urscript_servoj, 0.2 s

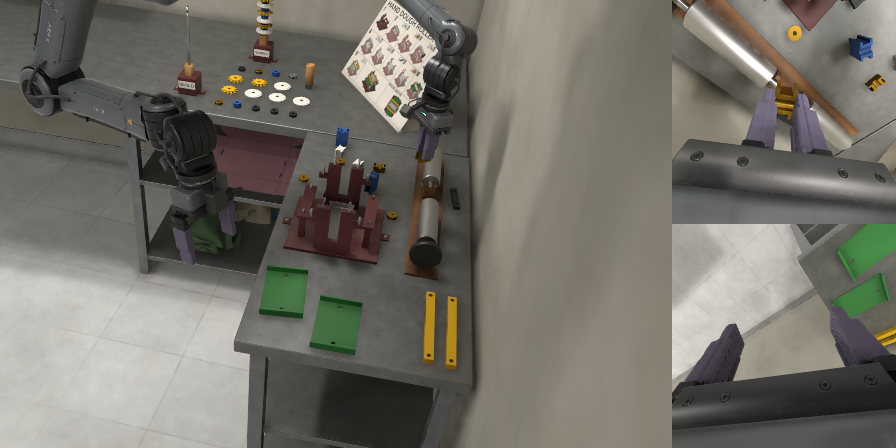R joints -29 -3 9 132 19 -93 -16, 283 -321 283, 17 -4 -98, 21 98 0, 94. L joints 56 36 -76 63 -71 -21 156, 523 295 210, 0 0 -100, -72 70 0, 20. Torso joints 689. Base. Camera 765 -1118 1084, -23 74 -62, 92 38 10
servoj([-0.5099, -0.0610, 0.1567, 2.3025, 0.3344, -1.6182, -0.2873]) # right
rq_move(0) # right
servoj([0.9706, 0.6218, -1.3282, 1.1058, -1.2312, -0.3652, 2.7301]) # left
rq_move(200) # left
set_torso([0.689])
set_base([0.000, 0.000, 0.0000])

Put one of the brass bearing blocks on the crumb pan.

servoj([-0.5099, -0.0619, 0.1575, 2.3029, 0.3345, -1.6185, -0.2886]) # right
servoj([0.9929, 0.5849, -1.3238, 1.2055, -1.3032, -0.4073, 2.7602]) # left
rq_move(255) # left
set_base([0.000, 0.000, -0.0001])
